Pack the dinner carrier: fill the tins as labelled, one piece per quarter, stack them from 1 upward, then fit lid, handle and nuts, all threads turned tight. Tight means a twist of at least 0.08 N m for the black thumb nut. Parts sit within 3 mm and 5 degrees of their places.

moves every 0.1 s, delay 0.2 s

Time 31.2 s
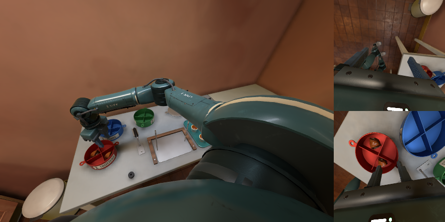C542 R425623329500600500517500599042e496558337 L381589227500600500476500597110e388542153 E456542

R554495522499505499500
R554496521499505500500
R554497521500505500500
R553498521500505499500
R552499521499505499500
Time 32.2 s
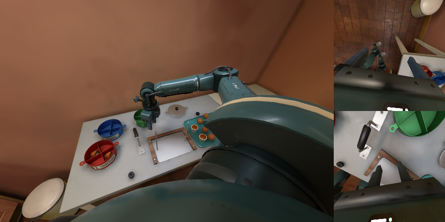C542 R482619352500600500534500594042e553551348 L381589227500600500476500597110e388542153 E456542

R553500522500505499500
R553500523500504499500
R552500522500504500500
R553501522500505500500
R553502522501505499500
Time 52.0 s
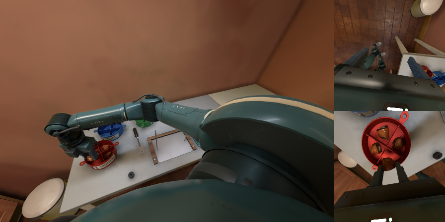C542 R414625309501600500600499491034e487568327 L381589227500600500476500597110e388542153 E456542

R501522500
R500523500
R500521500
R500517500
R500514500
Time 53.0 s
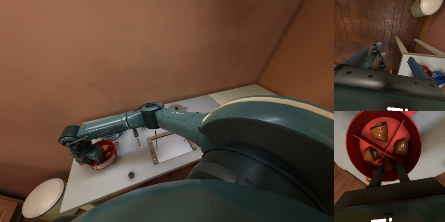C542 R414640309501600500599499490037e487575324 L381589227500600500476500597110e388542153 E456542

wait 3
R500493500
R500484500
R500475500
R502470501
R510469504500498500500
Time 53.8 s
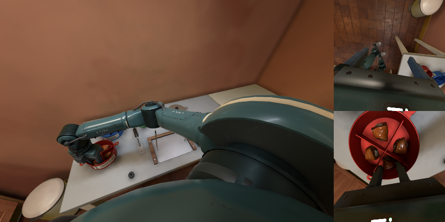C542 R414637309501600500599499490037e487573325 L381589227500600500476500597110e388542153 E456542

R521470509500497500500
R533473514500497500500
R541476517500497499500
R544478518500497499500
R544478518500497500500
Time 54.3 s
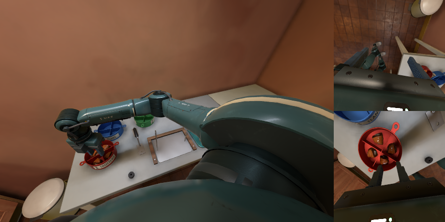C542 R423621313500600500600500493037e495567334 L381589227500600500476500597110e388542153 E456542

R545478518499496500500
R544478519499496499500
R544478519500497499500
R544478519500497499500
R545479519500497499500
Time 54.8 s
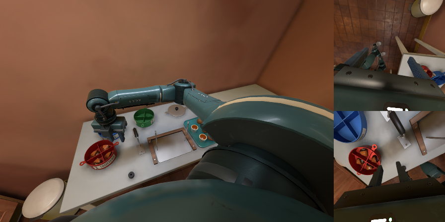C542 R446609323500600500600500500037e517562346 L381589227500600500476500597110e388542153 E456542

R544479519500496500500
R544481519500496500500
R545483519500497499500
R546486519500497499500
R547488520500497500500
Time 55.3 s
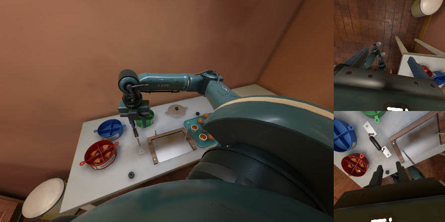C542 R472597334500600500600500507037e548554349 L381589227500600500476500597110e388542153 E456542

R547489521499497500500
R545489520500497500500
R536492515500497499500
R526495510500498499500
R513497506
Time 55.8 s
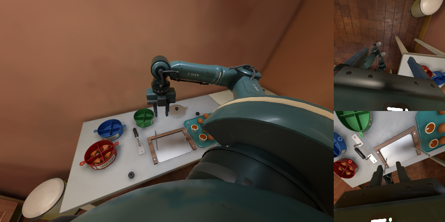C542 R497590345499600500599501512037e573548341 L381589227500600500476500597110e388542153 E456542

hold
R500500501
hold
hold
B500498497
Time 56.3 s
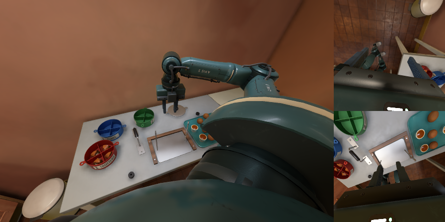C542 R502589347500600500599500513037e576547339 L381589227500600500476500597110e388542153 E456542

B501494492
B501489486
B502485480
B502481474
B503478469
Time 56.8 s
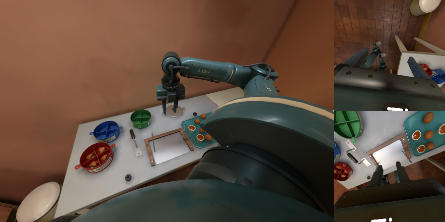C542 R502589347500600500599500513037e575547340 L381589227500600500476500597110e388542151 E456542

B503474464
B504471460
B504468457
B504466454
B504464451
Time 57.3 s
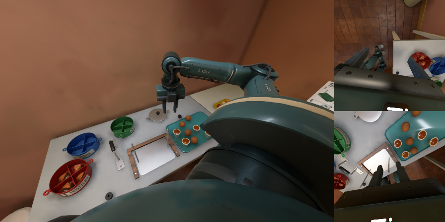C542 R502589347500600500599500513037e573547339 L381589227500600500476500597110e388542150 E456542

B504462448
B504462448
B504462448
B504462448
B504462448
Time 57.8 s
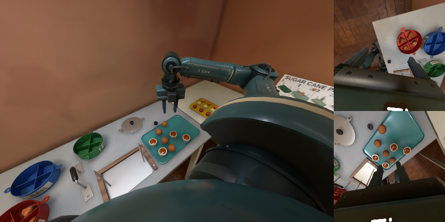C542 R502589347500600500599500513037e572547339 L381589227500600500476500597110e388542149 E456542

B504463450
B504465452
B504467455
B504470458
B504473462
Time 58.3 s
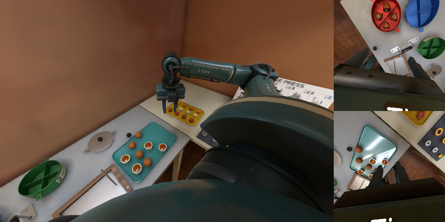C542 R502589347500600500599500513037e573547339 L381589227500600500476500597110e388542149 E456542

B503476467
B503479472
B502483477
B502488483
B501492489
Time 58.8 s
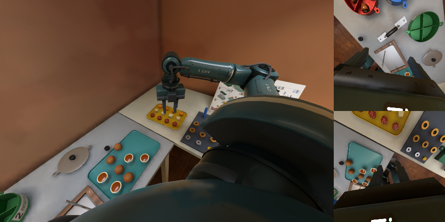C542 R502589347500600500599500513037e574547339 L381589227500600500476500597110e388542151 E456542

B501496495
hold
hold
hold
hold
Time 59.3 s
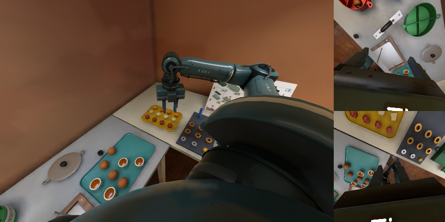C542 R502589347500600500599500513037e576547339 L381589227500600500476500597110e388542153 E456542

hold
E504500
E521502
E550506
E584510
E614513
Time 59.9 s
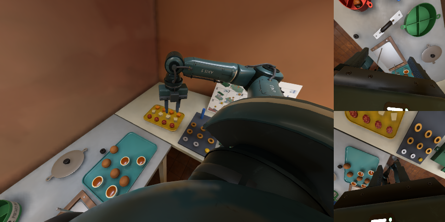C542 R507589347500600500600500509037e581547336 L381589232500600500480500598110e385541158 E458542

E635516
E642517
E635516
E614513
E584510
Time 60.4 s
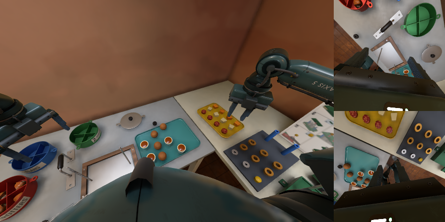C546 R575588319500600500585500448037e628545267 L406587302500600500543500590110e365540240 E495546

hold
hold
hold
hold
hold
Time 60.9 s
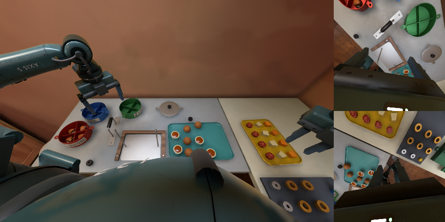C549 R602587287500600500562500421037e633544220 L438587331500600500572500570110e377539288 E515549

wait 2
L512502496500501500460
L525503491500501500460
L539505486500502500460
L548506482500502500460
L554507481500503500461
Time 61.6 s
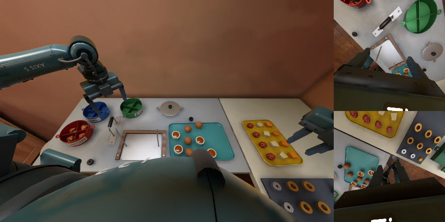C549 R602587286500600500561500421037e633544219 L443587329500600500573500569097e379539291 E516549

L554507481500503500500e536499538
L553508481500503499500e542500537
L553507481500503499500e547502535
L553507480500503499500e551502533
L553508480500503500500e555502529
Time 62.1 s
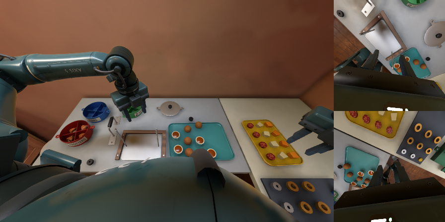C549 R602587286500600500561500421037e633544219 L471591320499600500576500565052e397540311 E516549

L552511481500503500500
L551516482
L547525483500503499500
L542534485500503499500
L538540486500503499500
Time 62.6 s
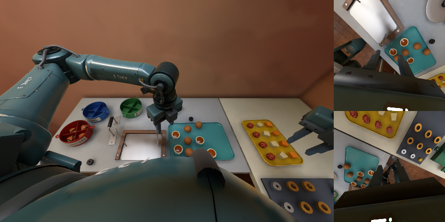C549 R602587286500600500561500421037e633544219 L500597309499600500579501561049e427542325 E516549

L536542487500503499500
L534544488501503499500
L532543489501503499500
L523537492
L512530496500502500500
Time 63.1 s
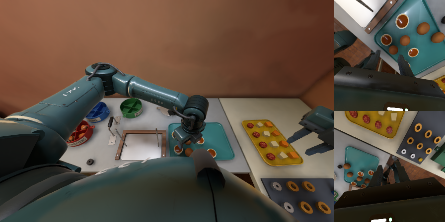C549 R602587286500600500561500421037e633544219 L521618302500600500582500557049e450554326 E516549

L504517499
L500506500
hold
hold
hold
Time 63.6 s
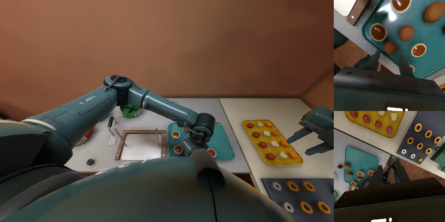C549 R602587286500600500561500421037e633544219 L527630300500600500584500554049e458562324 E516549

hold
L500508502500500499500
L500515503
L500518502
L500515500
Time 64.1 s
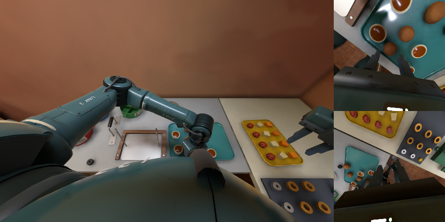C549 R602587286500600500561500421037e633544219 L527633300500600500584499554049e457562324 E516549

L500510500
hold
hold
L500499500500500500497
L500499500500500500496
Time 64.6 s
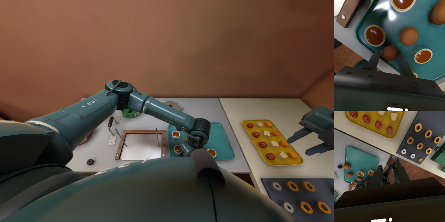C549 R602587286500600500561500421037e633544219 L527638301501600500584499554049e457565322 E516549

hold
L500500500500500500497
hold
L500500500500500500497
hold
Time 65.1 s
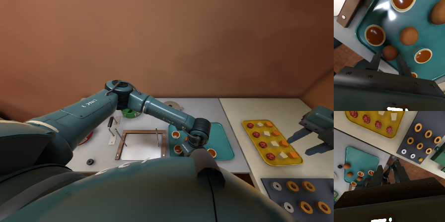C549 R602587286500600500561500421037e633544219 L527638301501600500584499554042e457565323 E516549

hold
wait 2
L500486500
L499471501
L492463507
L482464514
